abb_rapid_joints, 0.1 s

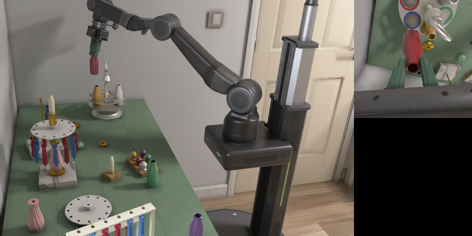R joints 44 66 9 15 100 -68, 602 -529 305, 23 12 -96, -46 89 0, 24. Torso joints 449. Base. Camera 785 1353 867, -28 -86 -43, -96 29 6
MoveAbsJ [43.7,65.7,9.1,14.6,99.9,-67.9], vmax, fine, tool0;
g_MoveTo 24.1;
Set_torso [449.1];
Set_base [0.0,0.0,0.0];

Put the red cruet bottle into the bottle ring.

MoveAbsJ [48.1,66.6,8.6,14.8,101.9,-77.1], vmax, fine, tool0;
g_MoveTo 0.0;
Set_base [-0.1,0.0,0.0];
